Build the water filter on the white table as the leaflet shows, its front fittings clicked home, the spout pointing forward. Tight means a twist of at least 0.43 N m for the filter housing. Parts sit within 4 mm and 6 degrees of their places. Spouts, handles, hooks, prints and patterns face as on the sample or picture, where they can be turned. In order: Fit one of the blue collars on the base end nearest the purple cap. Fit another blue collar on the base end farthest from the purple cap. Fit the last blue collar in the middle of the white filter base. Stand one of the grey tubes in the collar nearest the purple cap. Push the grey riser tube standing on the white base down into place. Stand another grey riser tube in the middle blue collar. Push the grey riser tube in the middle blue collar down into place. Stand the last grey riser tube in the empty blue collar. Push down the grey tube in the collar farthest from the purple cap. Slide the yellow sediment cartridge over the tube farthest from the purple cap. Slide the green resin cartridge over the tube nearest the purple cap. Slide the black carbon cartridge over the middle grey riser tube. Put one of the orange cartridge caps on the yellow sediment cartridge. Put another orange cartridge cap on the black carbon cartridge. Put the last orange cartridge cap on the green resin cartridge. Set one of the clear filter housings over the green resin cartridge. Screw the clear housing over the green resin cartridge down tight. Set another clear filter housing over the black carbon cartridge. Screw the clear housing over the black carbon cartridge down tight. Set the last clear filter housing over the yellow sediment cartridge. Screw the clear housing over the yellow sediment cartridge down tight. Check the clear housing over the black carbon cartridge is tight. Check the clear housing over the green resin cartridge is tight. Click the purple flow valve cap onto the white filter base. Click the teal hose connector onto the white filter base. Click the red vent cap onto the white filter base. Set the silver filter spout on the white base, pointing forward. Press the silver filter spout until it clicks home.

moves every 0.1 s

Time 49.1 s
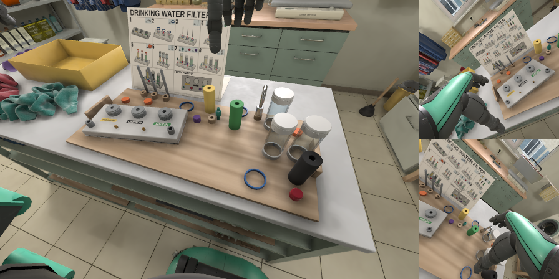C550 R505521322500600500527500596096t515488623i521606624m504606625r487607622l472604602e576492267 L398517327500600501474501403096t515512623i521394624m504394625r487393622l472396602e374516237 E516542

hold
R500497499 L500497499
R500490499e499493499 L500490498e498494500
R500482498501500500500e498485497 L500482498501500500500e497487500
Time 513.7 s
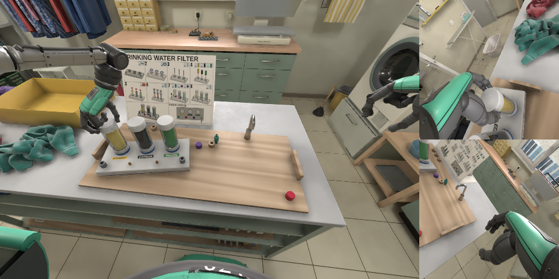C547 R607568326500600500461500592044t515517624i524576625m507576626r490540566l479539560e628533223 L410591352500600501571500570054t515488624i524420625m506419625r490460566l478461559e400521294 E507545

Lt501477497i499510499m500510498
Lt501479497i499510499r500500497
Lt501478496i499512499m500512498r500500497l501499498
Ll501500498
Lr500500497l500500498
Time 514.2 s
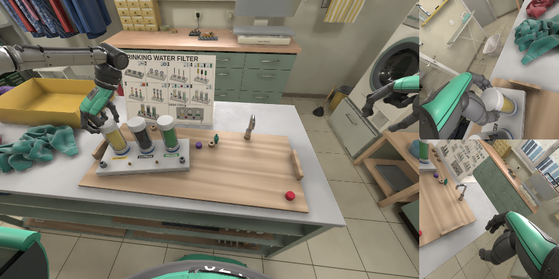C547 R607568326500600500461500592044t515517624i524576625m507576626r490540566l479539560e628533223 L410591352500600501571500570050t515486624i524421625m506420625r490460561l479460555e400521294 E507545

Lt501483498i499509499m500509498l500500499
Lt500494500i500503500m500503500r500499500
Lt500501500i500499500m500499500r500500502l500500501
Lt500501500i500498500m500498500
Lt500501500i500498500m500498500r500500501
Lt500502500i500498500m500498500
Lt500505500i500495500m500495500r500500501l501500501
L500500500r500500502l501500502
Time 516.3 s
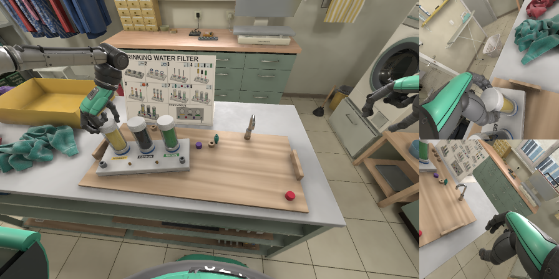C547 R607568326500600500461500592044t515517624i524576625m507576626r490540566l479539560e628533223 L410591352500600501571500570052t515487624i524420625m506419625r490460565l478461559e400521294 E507545

Lt501478496i499511498m500512497
Lt501480497i499511499r500500497
Lt501478496i499513498m500513497r500500497l501500497
Lr500500497
Lr500500497
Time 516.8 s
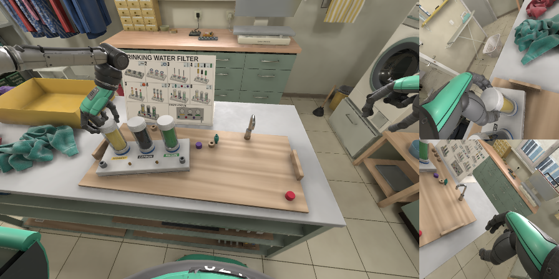C547 R607568326500600500461500592044t515517624i524576625m507576626r490540566l479539560e628533223 L410591352500600501571500570050t515486624i524421625m506420625r490460561l479461555e400521294 E507545

Lr500500497l500500498
Lt501484497i499509499m500509498
Lt500494500i500503500m500503500r500500501l501500500
Lt500501500i500499500m500499500l500500501
Lt500501500i500499500m500499500
Lt500501500i500498500m500498500l500500501
Lt500502500i500498500m500498500
Lt500505500i500495500m500495500r500500501
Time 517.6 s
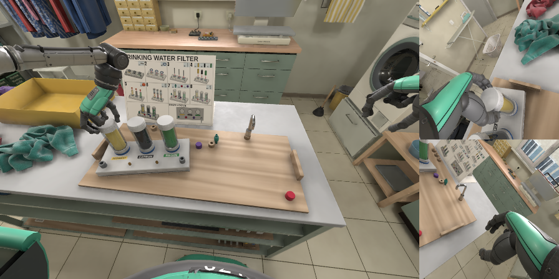C547 R607568326500600500461500592044t515517624i524576625m507576626r490540566l479539560e628533223 L410591352500600501571500570057t515489624i524418625m506417625r491460561l479461555e400521294 E507545

Lr500500502l500500502
Li499497500m500498500r499499504l500500504
hold
Lr500500502l500500502
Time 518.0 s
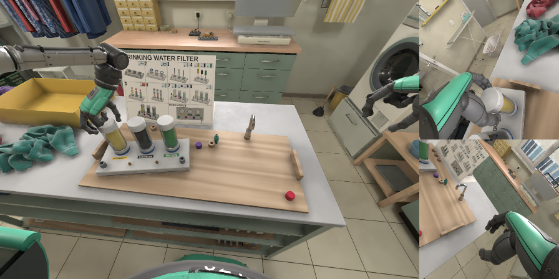C547 R607568326500600500461500592044t515517624i524576625m507576626r490540566l479539560e628533223 L410591352500600501571500570064t515493624i524414625m506414625r490460565l479461559e400521294 E507545

Lr500500502l500500501
Lt500497500i500503500m500503500l500500501
Lt500495500i500505500m500505500
Lt500495500i500505500m500505500
Lt500495500i500505500m500505500
Lt500496500i500505500m500501500
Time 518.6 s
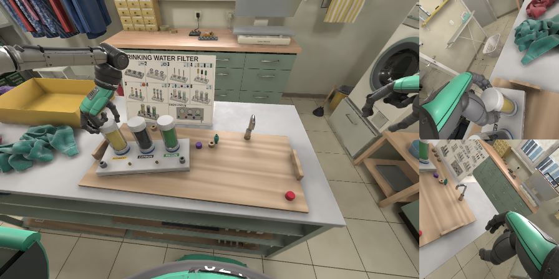C547 R607568326500600500461500592044t515517624i524576625m507576626r490540566l479539560e628533223 L410591352500600501571500570054t515488624i524420625m506418625r490460566l478461559e400521294 E507545

Lt500501500i500501500
L501499500t500492499i500503500m500504499r500500499l501500499
Lt501484498i499507499m500508498r500500497l501500497
Lt501478497i499511499m500511498
Lr500500497
Lt501479496i499513498m500513497r500500497l501500498
Lt501479496l501500498
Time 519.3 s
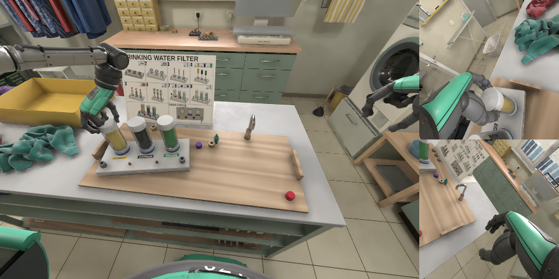C547 R607568326500600500461500592044t515517624i524576625m507576626r490540566l479539560e628533223 L410591352500600501571500570050t515485624i524421625m506420625r490460561l479461555e400521294 E507545

Lr500500497l500500498
Lt501484498i499509499m500509498
Lt500494500i500503500m500503500r500499500l500500501
L500500500t500501500i500499500m500499500r500500502
Lt500501500i500498500m500499500
Lt500501500i500498500m500498500
Lt500502500i500498500m500498500
Lt500506500i500495500m500495500
Lt500505500r500500502l500500502
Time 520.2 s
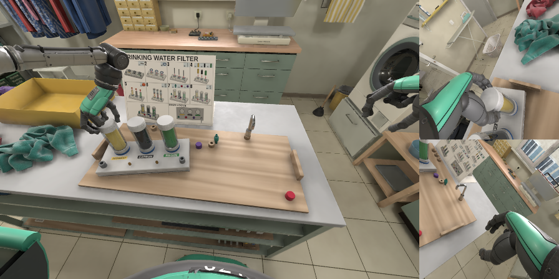C547 R607568326500600500461500592044t515517624i524576625m507576626r490540566l479539560e628533223 L410591352500600501571500570058t515489624i524417625m506416625r490460562l479461556e400521294 E507545

Li499497500m500498500
Lr500500502
Lr500500502l500500502
hold
L500499500t500497500i500503500m500503500r500500502
Lt500495500i500505500m500505500
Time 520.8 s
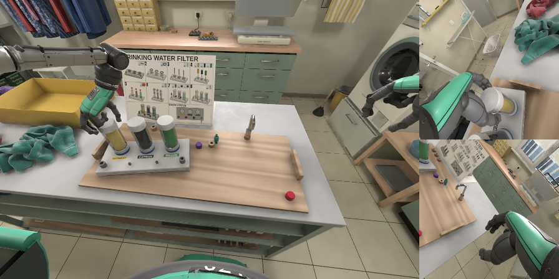C547 R607568326500600500461500592044t515517624i524576625m507576626r490540566l479539560e628533223 L410591352500600501571500570064t515493624i523414625m506414625r490460565l478461559e400521294 E507545

Li500505500m500505500
Lt500496500i500505500m500505500
Lt499496500i500505500m500501500
Lt499496500i501500500
Lt500497500i500501500m500502500
Lt501489499i499505500m500507499r500499498l500500499
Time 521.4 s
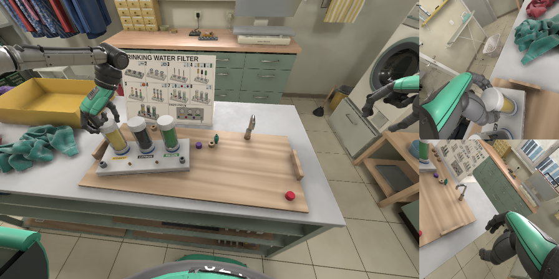C547 R607568326500600500461500592044t515517624i524576625m507576626r490540566l479539560e628533223 L410591352500600501571500570054t515487625i524419625m506418626r490460566l478461559e400521294 E507545

Lt501481497i499511499m500511498r500500497l501500497
Lt501479496i499512498m500512497
Lt501478496i499513498m500513497r500500497
Lr500500497l501500498
Ll500500498
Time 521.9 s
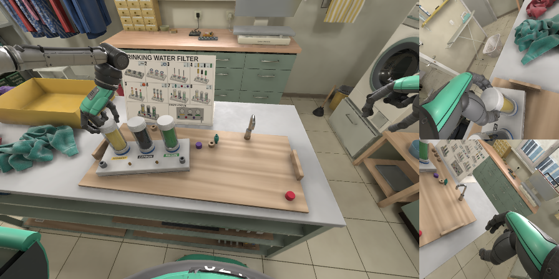C547 R607568326500600500461500592044t515517624i524576625m507576626r490540566l479539560e628533223 L410591352500600501571500570050t515486624i524421625m506420625r491460562l479461556e400521294 E507545

Lr500500497l500500498
Ll500500498
Lt501483498i499509499m500509498
Lt500494500i500503500m500503500r500500501l501500500
L500500500t500501500i500499500m500499500l500500501
Lt500501500i500499500m500499500
Lt500502500i500498500m500498500l500500501
Lt500502500i500498500m500498500
Lt500506500i500495500m500495500r500500501l500500501
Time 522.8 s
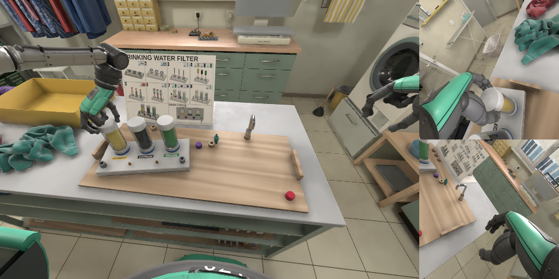C547 R607568326500600500461500592044t515517624i524576625m507576626r490540566l479539560e628533223 L410591352500600501571499570056t515488625i524418625m506417626r491460560l479461555e400521294 E507545

Lt500504500r500500502l500500502
Lm500497500r499499503l500500504
Lr499499503
Lr500500502l500500502
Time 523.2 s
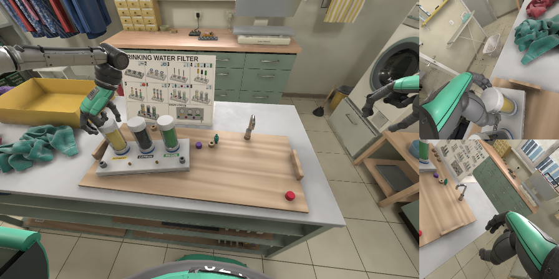C547 R607568326500600500461500592044t515517624i524576625m507576626r490540566l479539560e628533223 L410591352500600501571500570064t515492625i524414625m506413626r490459564l479461558e400521294 E507545

Lr500500502l500500501
Lt500498500i499503500m500503500r500500502
Lt500496500i499505500m500505500
Lt500496500m500505500
Lt500496500i500505500m500505500
Lt500496500i500505500m500505500
Lt500496500i500501500m500501500
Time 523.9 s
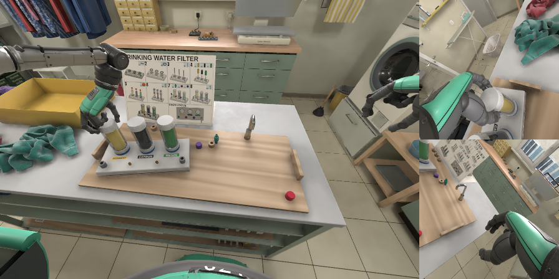C547 R607568326500600500461500592044t515517624i524576625m507576626r490540566l479539560e628533223 L410591352500600501571500570054t515488625i524420625m506419626r490459566l478461559e400522294 E507545

Lt500498500i500501500m500502499
Lt500489499i500505500m500506499r500500498l501500499
Lt501481497i499510499m500510498r500500497l501500497
Lt501479496i499511498m500511497
Lt501478496i499513498m500513497r500500497
L500499500r500500497l501500498
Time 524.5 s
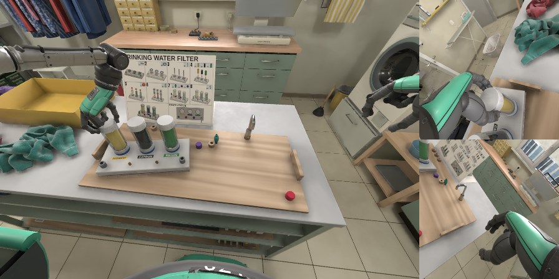C547 R607568326500600500461500592044t515517624i524576625m507576626r490540566l479539560e628533223 L410591352500600501571500570050t515486624i524421625m506420625r490460562l479461556e400522294 E507545

Ll501499498
Lr500500497l500499498
Ll500500498
Lt501483498i499509499m500509498l500500499
Lt500494500i500503500m500503500r500500501
Lt500501500i500499500m500499500l500500501
Lt500501500i500499500m500499500
Lt500502500i500498500m500498500
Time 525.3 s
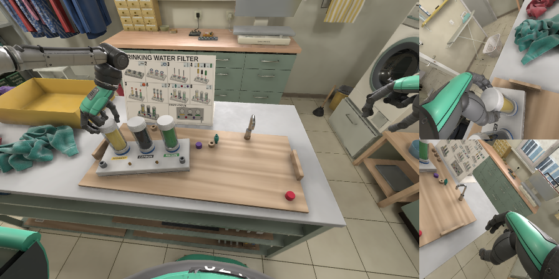C547 R607568326500600500461500592044t515517624i524576625m507576626r490540566l479539560e628533223 L410591352500600501571499570055t515488625i524419625m506418626r490460561l479460554e400521294 E507545

Lt500502500i500498500m500498500
L500500500t500505500i500495500m500495500r500500501l501500501
Lr500500502l500500502
Lm500497500r500499503l500500503
Lr500499503
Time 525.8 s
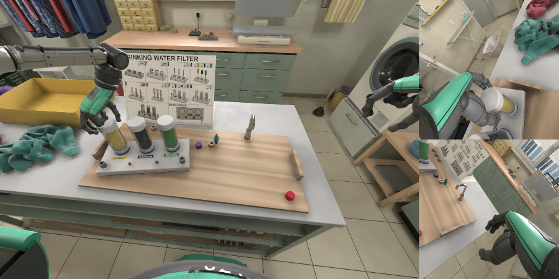C547 R607568326500600500461500592044t515517624i524576625m507576626r490540566l479539560e628533223 L410591352500600501571499570064t515492625i524414625m506413626r490460562l478460556e400521294 E507545

Lr500500502
Lr500500502l500500502
Lt500498500i499503500m500503500r500501502l500501502
Lt500496500i499505500m500505500
Lt500496500m500505500
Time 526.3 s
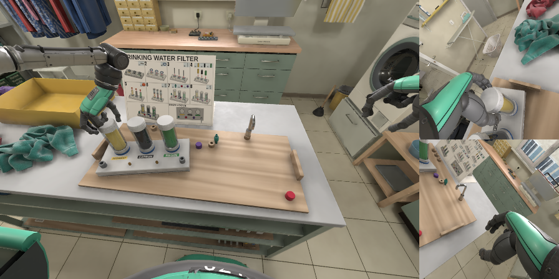C547 R607568326500600500461500592044t515517624i524576625m507576626r490540566l479539560e628533223 L410591352500600501571500570061t515491625i524416625m506416626r490460566l478461559e400522294 E507545

L500499500t500496500i500505500m500505500
Lt500496500i500505500m500505500
Lt500496500i500501500m500501500
Lt500501500
Lt500492500i500504500m500504499r500500499l501500499
Lt501484498i499509499m500509498r500500497l501500497
Lt501478496i499512498m500512497
